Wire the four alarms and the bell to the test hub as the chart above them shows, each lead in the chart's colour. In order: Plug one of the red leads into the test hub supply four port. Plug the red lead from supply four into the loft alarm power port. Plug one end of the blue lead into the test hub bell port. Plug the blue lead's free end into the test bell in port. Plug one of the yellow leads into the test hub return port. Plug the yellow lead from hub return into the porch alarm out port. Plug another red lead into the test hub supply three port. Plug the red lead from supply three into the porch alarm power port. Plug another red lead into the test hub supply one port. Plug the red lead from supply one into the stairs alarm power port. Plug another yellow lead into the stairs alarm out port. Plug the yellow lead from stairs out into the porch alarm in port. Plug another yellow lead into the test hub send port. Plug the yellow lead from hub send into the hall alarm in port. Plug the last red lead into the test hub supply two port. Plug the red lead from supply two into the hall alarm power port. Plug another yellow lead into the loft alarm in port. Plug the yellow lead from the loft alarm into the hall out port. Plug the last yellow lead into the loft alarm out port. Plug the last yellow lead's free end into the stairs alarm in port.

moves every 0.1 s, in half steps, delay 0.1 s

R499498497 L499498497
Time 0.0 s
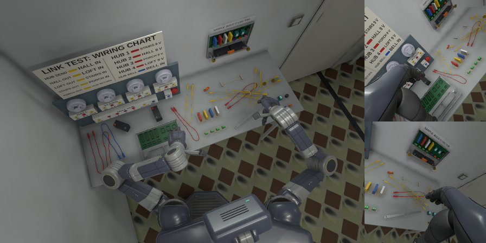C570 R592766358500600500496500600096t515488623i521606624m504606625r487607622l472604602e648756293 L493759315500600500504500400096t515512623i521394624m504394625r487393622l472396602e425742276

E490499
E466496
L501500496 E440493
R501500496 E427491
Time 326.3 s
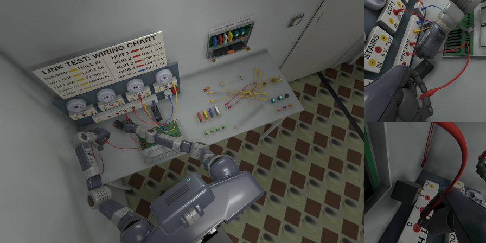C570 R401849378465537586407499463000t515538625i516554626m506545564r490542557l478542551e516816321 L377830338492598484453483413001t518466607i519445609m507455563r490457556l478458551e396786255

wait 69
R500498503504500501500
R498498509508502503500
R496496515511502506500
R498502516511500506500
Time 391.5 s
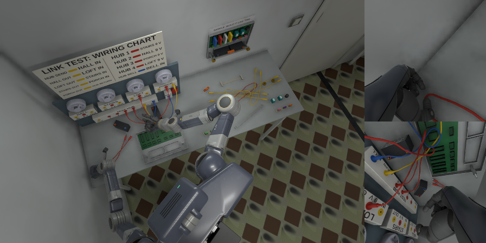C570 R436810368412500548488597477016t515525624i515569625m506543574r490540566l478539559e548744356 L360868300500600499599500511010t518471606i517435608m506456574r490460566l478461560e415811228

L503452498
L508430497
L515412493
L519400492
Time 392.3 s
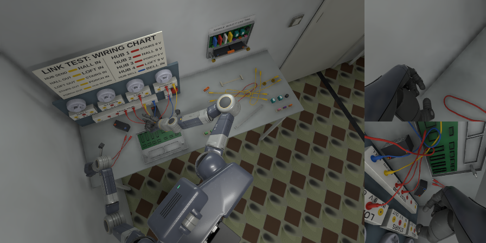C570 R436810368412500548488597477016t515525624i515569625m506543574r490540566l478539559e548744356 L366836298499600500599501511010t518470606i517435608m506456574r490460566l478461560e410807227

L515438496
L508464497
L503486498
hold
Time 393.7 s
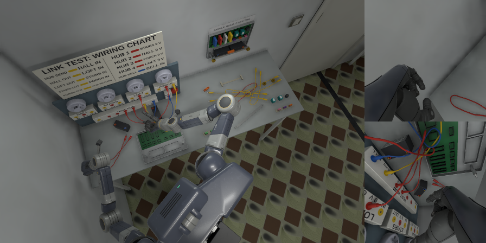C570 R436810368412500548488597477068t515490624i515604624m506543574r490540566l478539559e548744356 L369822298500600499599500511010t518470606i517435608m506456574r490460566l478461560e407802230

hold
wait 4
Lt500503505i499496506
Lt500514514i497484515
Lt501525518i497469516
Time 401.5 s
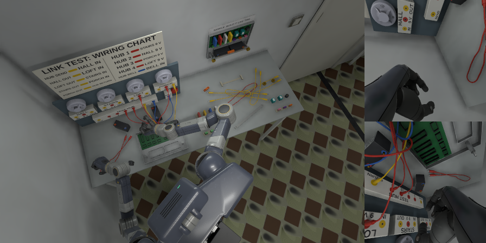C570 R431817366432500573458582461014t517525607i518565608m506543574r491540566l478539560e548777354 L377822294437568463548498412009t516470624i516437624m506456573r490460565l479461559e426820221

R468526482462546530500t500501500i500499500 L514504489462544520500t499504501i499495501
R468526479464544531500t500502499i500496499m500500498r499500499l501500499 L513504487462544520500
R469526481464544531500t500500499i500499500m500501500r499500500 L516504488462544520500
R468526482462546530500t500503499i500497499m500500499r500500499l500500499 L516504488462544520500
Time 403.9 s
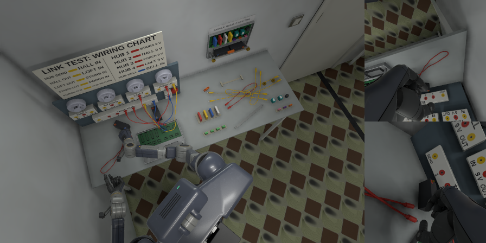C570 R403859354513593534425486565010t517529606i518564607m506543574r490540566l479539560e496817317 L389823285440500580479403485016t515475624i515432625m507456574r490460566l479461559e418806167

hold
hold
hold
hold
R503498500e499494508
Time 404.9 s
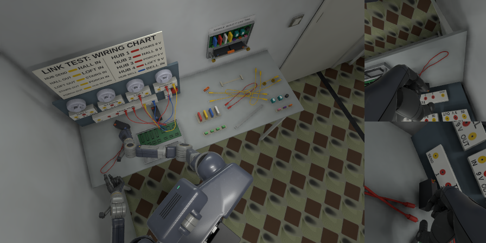C570 R403859354513593534425486565010t517529606i518564607m506543574r490540566l479539560e496817318 L389823285440500580479403485016t515475624i515432625m507456574r490460566l479461559e418807167

R503502500
R505508503
R505516506500498500500
R506528511
R506536511
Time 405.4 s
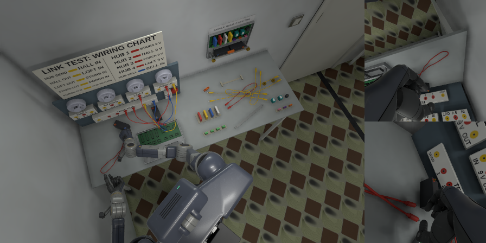C570 R403861355513593534425486565010t517529606i518564607m506543574r490540566l479539560e496817318 L389823285440500580479403485016t515475624i515432625m507456574r490460566l479461559e418807167

R506536508
R504528502
R503520500
R502512499
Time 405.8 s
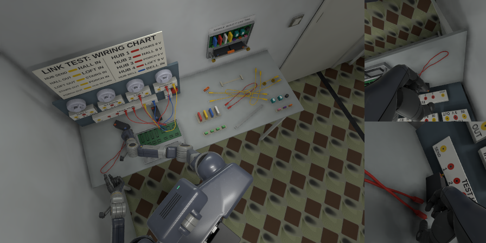C570 R404869357513593534425486564010t517529606i518564607m506543574r490540566l479539560e496817317 L389823285440500580479403485016t515475624i515432625m507456574r490460566l479461559e418807167

hold
hold
Rt501500500
hold
Le507506502
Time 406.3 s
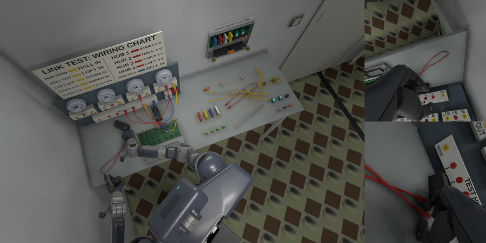C570 R404871356513593534425486564009t517530606i518564607m506543574r490540566l479539560e496817317 L389823285440500580479403485016t515475624i515432625m507456574r490460566l479461559e418807167

Le529526508
Le551546513
Le562552520
Rt501500501 Le564548526
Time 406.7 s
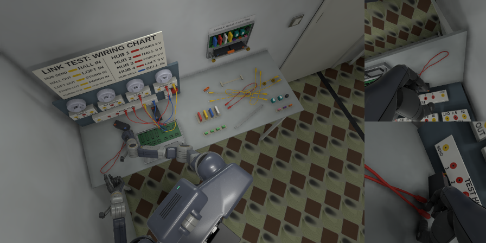C570 R404871356512593534425486564009t517530606i518564607m506543574r490540566l479539560e496817317 L389823285440500580479403485016t515475624i515432625m507456574r490460566l479461559e428815170

Le565544530
Le567542536
Le568538541
Le565532543
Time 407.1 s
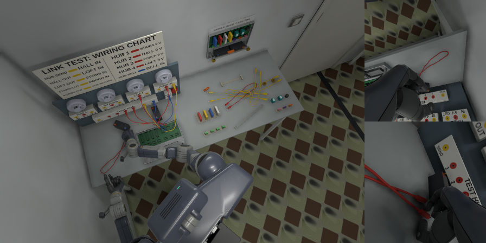C570 R404871356512593534425486564009t517530606i518564607m506543574r490540566l479539560e496817317 L389823285440500580479403485016t515475624i515432625m507456574r490460566l479461559e439822175

Rt501499500 Le562526546
Le548520538
hold
Rt501499501
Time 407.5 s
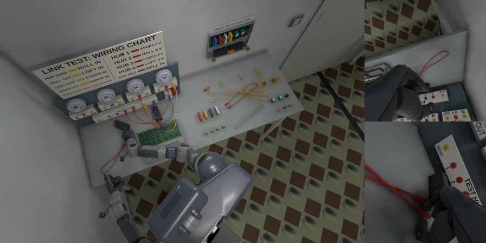C570 R404871357512593534425486564009t518530606i518564607m506543574r490540566l479539560e496817317 L389823285440500580479403485016t515475624i515432625m507456574r490460566l479461559e453828184

hold
hold
Rt500505500i500495500
hold
hold
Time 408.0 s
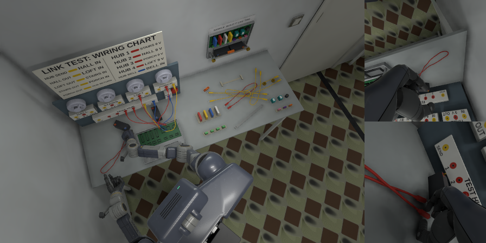C570 R404871356512593534425486564006t518531606i518562608m506543574r490540566l479539560e496817317 L389823285440500580479403485016t515475624i515432625m507456574r490460566l479461559e453828184

Ri501495500
Rt500501500i501495500
Ri500501500
Rt500502498i500497497m500500499r500500499l500500499
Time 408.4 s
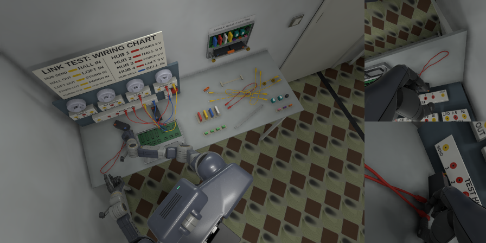C570 R404871356512593534425486564001t518534606i519558608m506543574r490540566l479539560e496817317 L389823285440500580479403485016t515475624i515432625m507456574r490460566l479461559e453828184

Rt501507496i501492495m500500497r500500497l501500497
Rt501510494i502488493
Ri502489494m500500497r500500497
R503496500t501508496i502491496m500500497r500500497l501500497
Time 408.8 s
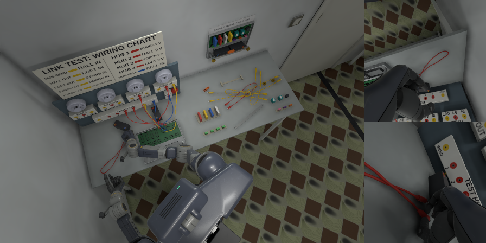C570 R404871356512593534425486564001t518535606i518558607m506543571r490540563l479539557e496817317 L389823285440500580479403485016t515475624i515432625m507456574r490460566l479461559e452828184

R502490499t500505498i501494498m500500497
R500478497m500500497r500500497
R499460496m500500497r500500497l500500498
R502442496500496500500m500500497l500500498 L507494505500502500500
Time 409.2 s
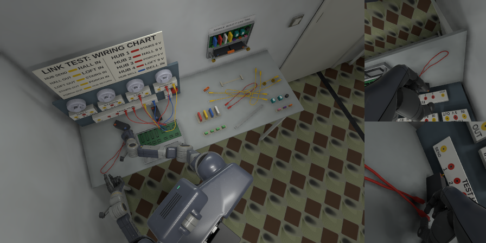C570 R404866356512593534425486564001t518535606i518557608m506543567r490540560l479539555e497817318 L389823285440500580479403485016t515475624i515432625m507456574r490460566l479461559e452828184

R506428501499490498500m500500497r500501497l500500498 L514486514500504500500e495504519
R512428508499486496500 L520476525500504500500e495506532
R515436516498482494500m500501498l500501498 L525472531500504500500e493506539
R519446521495480494500r500501499 L527470535500506500500e465500523
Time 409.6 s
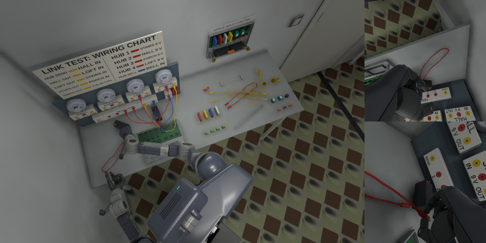C570 R405853357511593535419488558001t518535606i518557608m506543564r490540558l479539553e499817320 L392819289443500582478403485016t515475624i515432625m507456574r490460566l479461559e452828188

R520446522495480494500m500501499l500501499 L527468535500506500500e423488502
R525432529497472492500m500501499r500501499l500501499 L533456545500508500500e377468503
R530416538494464489500r499501499 L542446559500510500500e357454526
R529414536493460488500t501506497i502493496r499502499l500501500 L549438571501512502500e376450560
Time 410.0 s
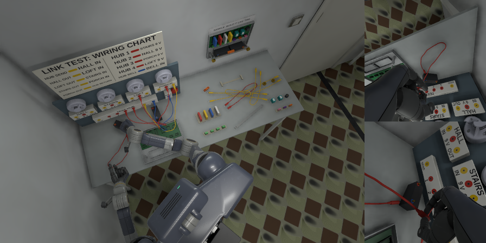C570 R410839363510594534409495541002t518535606i518557608m506545563r490541556l478541551e502816325 L399811299447501585477403487016t515475624i515432625m507456574r490460566l479461559e436825191

R523420525493458488500t501508496i502492495 L553438573501512502500
R499442496491458489500t501509495i502491494 L551460564502510499500
R471468460491458489500t501511495i501490494 L547488552502510499500
R448486431493458488500t501510495e456462515 L537526534
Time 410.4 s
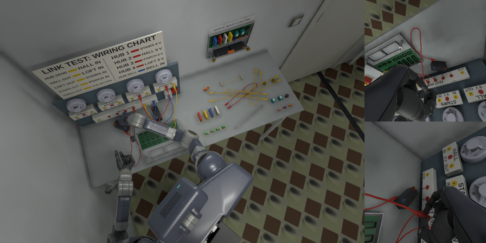C570 R411825365508595531401505510001t518535606i520557608m506545562r490543556l478542551e502808334 L409801315453501588476404488016t515475624i515432625m507456574r490460566l479461559e415816205

R437496417493458488500t501508496i501493496e447462507 L531558519
R435500414494460489500t501507497i501494497 L526558510501502502500
R438502419494462489500t501508496i502493496 L519540505
R452502436494470492500t501510495i502492495 L512520503
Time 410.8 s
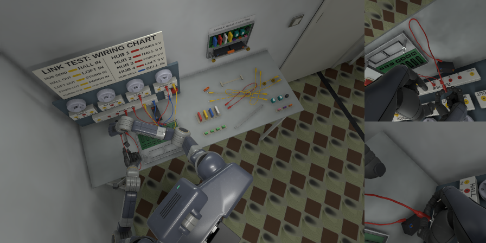C570 R396824346507595529404515475001t518535606i519557608m506545562r490543556l478542551e488798335 L416812319455500590477403488016t515475624i515432625m507456574r490460566l479461559e420819207

R469500458496480495500t501511494i502490494
R485498478t501510494
R499498493498498501500t500506497i500494497l500500499 L503498498
Rt500505497i500495497
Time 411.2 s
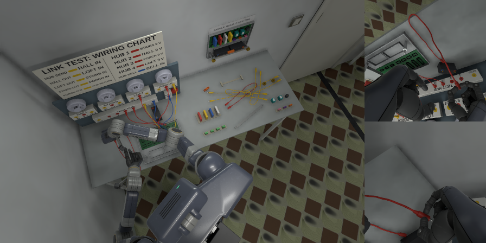C570 R391824340507596528407516466001t518535606i520557608m506545562r490543556l478542551e483796333 L416813320455500590477403488016t515475624i515432625m507456574r490460566l479461559e421820207

R503498500
Rl501500500 L502500499
hold
R500500497 L500500497
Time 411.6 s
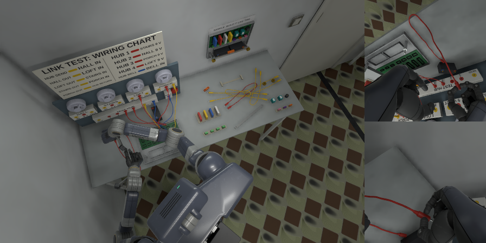C570 R391824340507596527407516466002t518534606i519557608m506545562r490543556l478542550e483796333 L416813320456500590477403489016t515475624i515432625m507456574r490460566l479461559e421820207

L500500497
hold
hold
L495508507506494501500
L484518518512486503500
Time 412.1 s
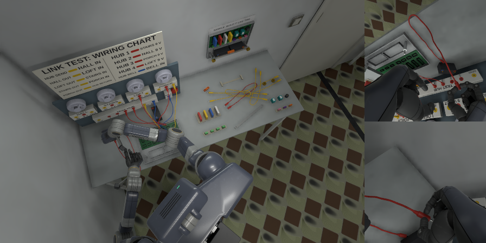C570 R391824340507596527407516466002t518534606i519557608m506545562r490543556l478542550e483796333 L416813319456500590477403489016t515475624i515432625m507456574r490460566l479461559e421820206

L472532530521476504500
L463542540527466505500
L461546544528466506500
R502498499 L461544541528470506500
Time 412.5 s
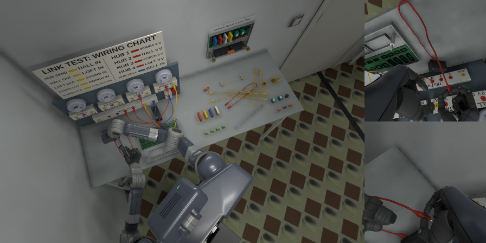C570 R391824340507596527407516466002t518534606i519557608m506545562r490543556l478542550e483796333 L408820327438485577484407468016t515475624i515432625m507456574r490460566l479461559e431824210

L459534525521478504500
L459520509512488503500
L462506504
L472498507
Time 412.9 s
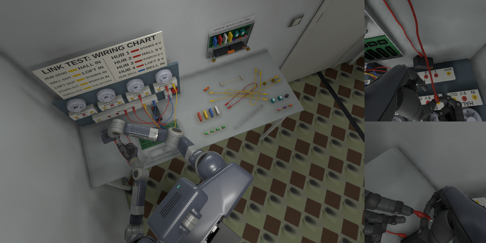C570 R391824340507596527407516466002t518534606i519557608m506545562r490543556l478542550e483796333 L398827332429473565492411455016t515475624i515432625m507456574r490460566l479461559e432825213

L483494508
L493494508
hold
hold
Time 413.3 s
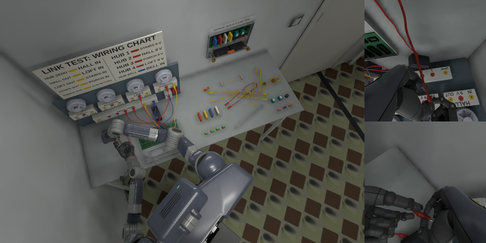C570 R391824340507596527407516466002t518534606i519557608m506545562r490543556l478542550e483796333 L395826334429473565492411454016t515475624i515432625m507456574r490460566l479461559e429823215

hold
hold
hold
L503498498
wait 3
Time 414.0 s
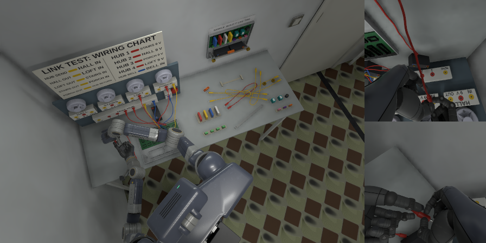C570 R391824340507596527407516466002t518534606i519557608m506545562r490543556l478542550e483796333 L395826333429473565492411455016t515475624i515432625m507456574r490460566l479461559e430823215

L500498500t500495500i500505500
hold
Lt500495500i500506500
Lt500495500i500506500
L502498499t500496500i501506500
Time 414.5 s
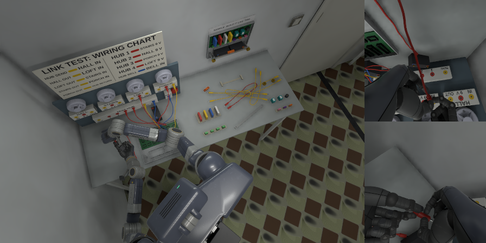C570 R391824340507596527407516466002t518534606i519557608m506545562r490543556l478542550e483796333 L395825334429473565492411455007t515469624i515438626m507456574r490460566l479461559e429823215

Lt500496500i501506500
Lt500495500i501506500
Li501506500
Lt500495500i500501500
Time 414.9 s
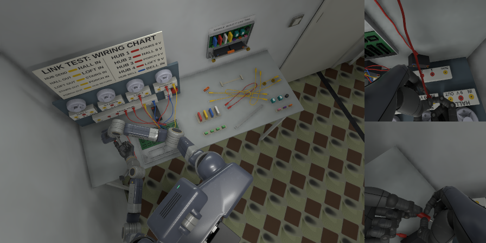C570 R391824340507596527407516466002t518534606i519557608m506545562r490543556l478542550e483796333 L395825334429473565492411455000t515464625i516444626m506456574r490460566l479461559e429823215

Lt500498499i500504498
Lt501494498i501508497m500500499r500500499l500500499
Lt501493497i502511496m500500497r500500497l500500497
Rt501506497i500496498 Ll501500497
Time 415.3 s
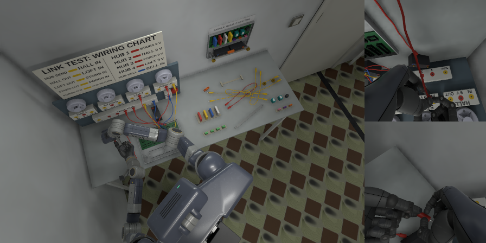C570 R391824340507596527407516466002t518534606i519557608m506545562r490543556l478542550e483796333 L395825334429473565492411455000t515463624i516445626m506456573r490460565l479461559e429823215

Rt501504498i500497499 Lt501492498m500500497r500500497
Rt500502499i500499499 Lm500500497r500500497l501499498
Rt500499500i500501500 Li501509497m500500497l500500498
Rt500497500i500502500 Lm500500497r500500497l500500498
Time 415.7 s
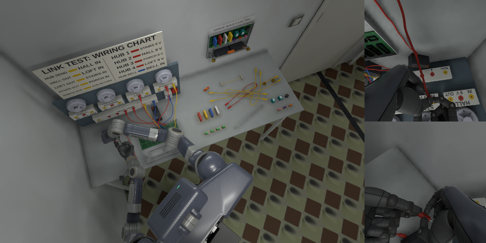C570 R391824340507596527407516466002t518534606i518557608m506545562r490543556l478542550e483796333 L395825334429473565492411455000t515463624i517446626m507456569r490460561l479460556e429823215

Rt500496500i500504500 Lm500500497r500500497l500500498
Rt500495500i500505500
Rt499494501i499508500m500499505r500498504l501498502 Lm500500497r500499498l500499498
Rt499496500m500498507r500499503l500498505
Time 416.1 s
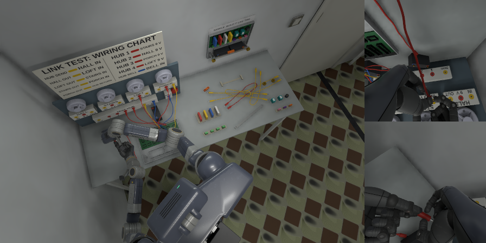C570 R391824340507596527407516466009t518530606i518562608m506545563r490543556l478542550e483796333 L395825334429473565492411455000t515463625i516446626m507456566r490460559l479460553e429823215

Rm500499508r500498507l500499504
Rm500500506r500500504l500499506 Lm500499499r499499499l500499499
Rm500500505r500500504
R500494500r500500502l501499504
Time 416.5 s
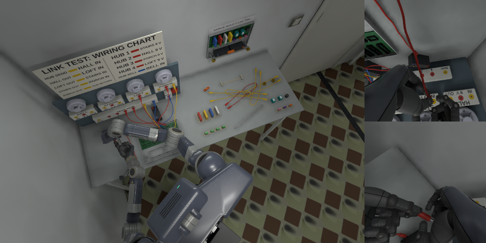C570 R391824340507596527407516466013t517527606i518567608m506544572r490541563l478539558e483796333 L395825334429473565492411455000t515463625i516446626m507455564r490459557l478459552e429823215

R498488504r500500502l501500502 Lr500498499
R496476511
R495464517r500499501 L500498497
R494454518r500499501 L496492485497498500500
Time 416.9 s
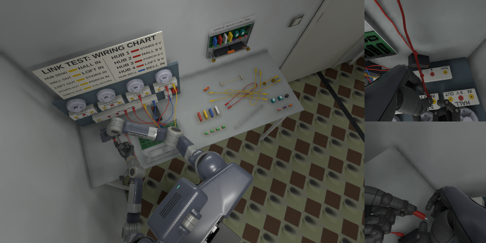C570 R390820342506596527407516466013t517527606i518567608m506543574r490541565l479539559e481793334 L395825334429473565492411455000t515463625i516446626m507455564r490457556l478458551e429823215

R494452518 L489484470496498498500
R494460512 L479472448492498496500
R496472508 L467460426489496496500
R500486503 L463454415486496496500
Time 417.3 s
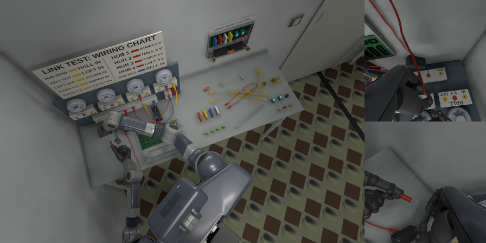C570 R388811346507596527407516466013t517527606i518567608m506543574r490540566l479539560e478787336 L390820323427479565491409460000t515463625i516446626m507455564r490457556l478458551e430824208

L462452410485496494500
L461452411485494494500
R502498499 L461452411485494494500
L459452410486496496500
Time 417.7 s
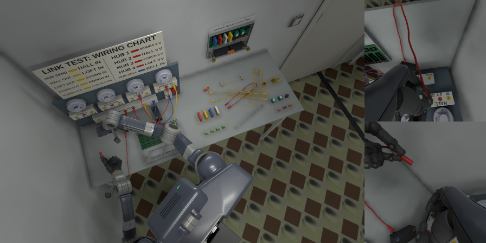C570 R388811346507596527407516466013t517527606i518567608m506543574r490540566l479539560e478787336 L381810304424490564487405470000t515463625i516446626m507455564r490457556l478458551e429824199

L461452411486496496500
L463456415488494494500
L470464420489494496500
L481476428493496498500
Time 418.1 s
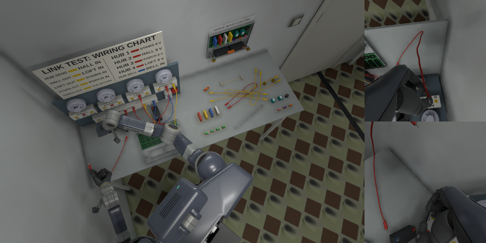C570 R388811346507596527407516466013t517527606i518567608m506543574r490540566l479539560e478786336 L373802285422498563484404478000t515463625i516446626m507455564r490457556l478458551e426821192

L492486438496498498500
L497494441
L499498444
L500498449
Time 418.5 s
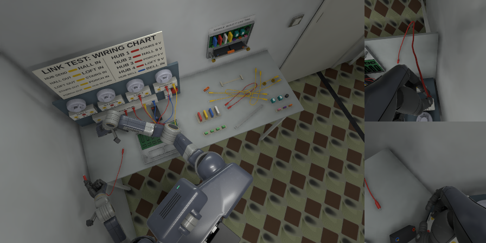C570 R388811346507596527407516466013t517527606i518567608m506543574r490540566l479539560e478786336 L372800272422500562484403480000t515463625i516446626m507455564r490457556l478458551e433823187

L501498453
L503500465
L501500479
L501498489
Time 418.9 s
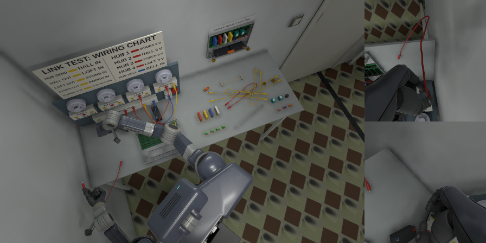C570 R388811346507596527407516466013t517527606i518567608m506543574r490540566l479539560e478786336 L371800264422500562484403480000t515463625i516446626m507455564r490457556l478458551e439825185

hold
hold
hold
hold
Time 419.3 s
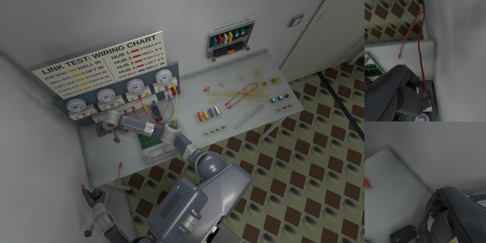C570 R388811346507596527407516466013t517527606i518567608m506543574r490540566l479539560e478786336 L371800264422500562484403480000t515463625i516446626m507455564r490457556l478458551e440825185

hold
R504500499
hold
hold
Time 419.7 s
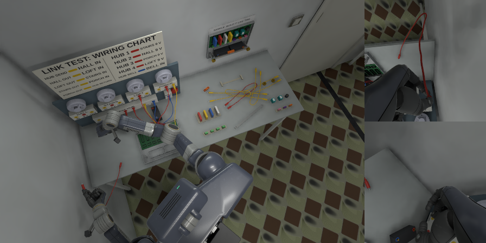C570 R388811346507596527407516466013t517527606i518567608m506543574r490540566l479539560e478787336 L371800264422500562484403480000t515463625i516446626m507455564r490457556l478458551e440825185

R503498500
hold
hold
hold
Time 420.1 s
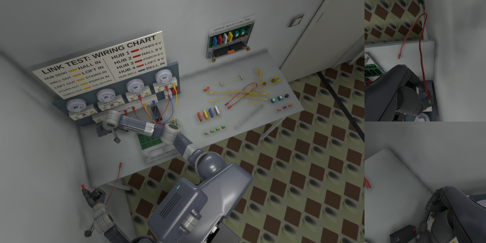C570 R388811346507596527407516466013t517527606i518567608m506543574r490540566l479539560e478787336 L371800264422500562484403480000t515463625i516446626m507455564r490457556l478458551e440825185

R503500498i500499500
R504510489498504501500t500501500
R505524478495510504500t501506499i501494498m500500498r500500499l500500498
R507544461491518505500t500502500i500498500m500501500r500500501l500501500
